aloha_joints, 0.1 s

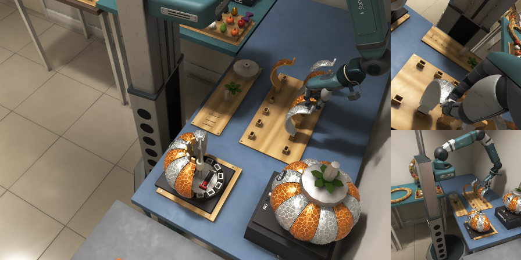R joints 8 63 86 63 -171, 486 -78 180, 6 -10 -99, -96 26 -8, 0, tips 15 40 124, 17 56 125, 7 44 66. Torso joints 935. Base. Camera 419 -863 978, -23 56 -79, 92 38 0
[0.136, 1.101, 1.505, 1.106, -2.987, 0.00, 0.015, 0.040, 0.124, 0.017, 0.056, 0.125, 0.007, 0.044, 0.066, 0.935, 0.000, 0.000, 0.000]

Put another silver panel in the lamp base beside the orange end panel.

[0.136, 1.068, 1.531, 1.112, -2.987, 0.00, 0.017, 0.052, 0.120, 0.018, 0.046, 0.121, 0.007, 0.044, 0.063, 0.935, 0.000, 0.000, 0.000]
